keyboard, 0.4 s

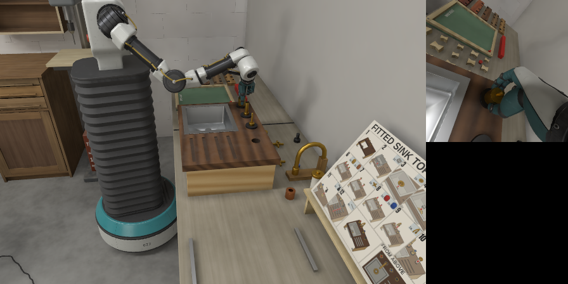R 145 604 1329, -1 100 0, 9 0 100, 30, tips 14 22 125, 24 67 126, 7 67 126, -10 40 66, -21 39 59. Base. Camera 786, 0 54 84, 100 -1 0

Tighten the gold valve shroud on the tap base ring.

> s1 e36 x18 thumb 5 35 -17 index -3 -17 -7 middle -1 -17 -9 ring 0 0 -3 little 1 0 -3
